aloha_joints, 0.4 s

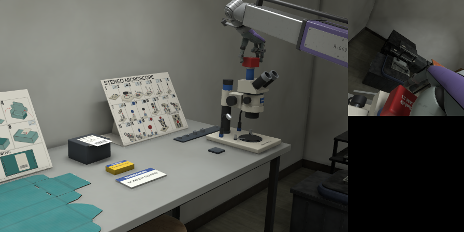R joints 28 102 267 -38 -100 84, 656 -446 369, 0 0 -100, -49 -87 0, 81, tips 15 0 122, 24 95 122, 7 95 123, -9 31 78, -18 32 69. Torso joints 700. Base. Camera 62 1126 530, 51 -83 -24, -85 -53 3
[0.485, 1.774, 0.267, -0.661, -1.746, 1.463, 0.87, 0.015, 0.000, 0.122, 0.024, 0.095, 0.122, 0.007, 0.095, 0.123, -0.009, 0.031, 0.078, -0.018, 0.032, 0.069, 0.700, 0.000, 0.000, 0.000]

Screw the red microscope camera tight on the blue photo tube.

[0.488, 1.778, 0.252, -0.649, -1.665, 1.349, 0.87, 0.015, -0.001, 0.122, 0.024, 0.095, 0.122, 0.007, 0.096, 0.123, -0.009, 0.031, 0.077, -0.017, 0.032, 0.070, 0.700, 0.000, 0.000, 0.000]
